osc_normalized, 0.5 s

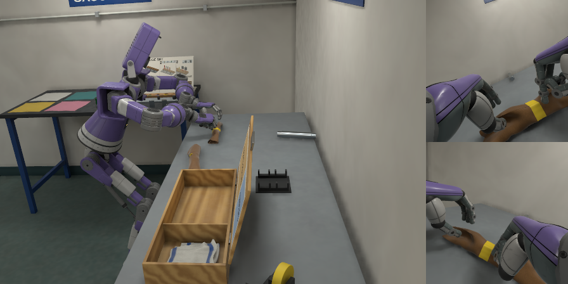R 522 -20 904, 20 42 -88, 95 15 29, 0, tips 21 45 80, 17 48 125, 6 44 74, -10 40 66. L 536 86 921, 47 -26 -84, -87 3 -49, 30, tips 15 -24 124, 21 -69 125, 4 -69 125, -12 -70 122. Base. Camera 795 -2041 1628, -12 92 -37, 99 11 -6

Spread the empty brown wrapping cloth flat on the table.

[0.000, 0.001, -0.119, 0.000, 0.000, 0.010, 1.00, 0.000, 0.000, 0.000, 0.000, 0.000, 0.000, 0.000, 0.000, 0.000, 0.000, 0.000, 0.000, 0.006, -0.010, -0.019, 0.004, 0.000, -0.136, 0.38, 0.000, 0.000, 0.000, 0.000, 0.000, 0.000, 0.000, 0.000, 0.000, 0.000, 0.000, 0.000, 0.000, 0.000, 0.000]
